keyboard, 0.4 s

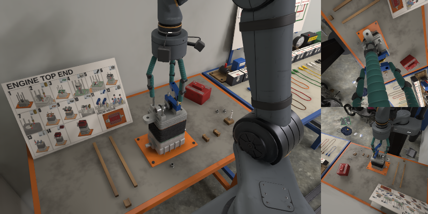R 33 406 561, 2 100 0, -71 2 70, 92. Base. Camera 684, 1 65 76, 100 -2 0

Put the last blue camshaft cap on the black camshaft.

> a49 f17 s16 q13 x9
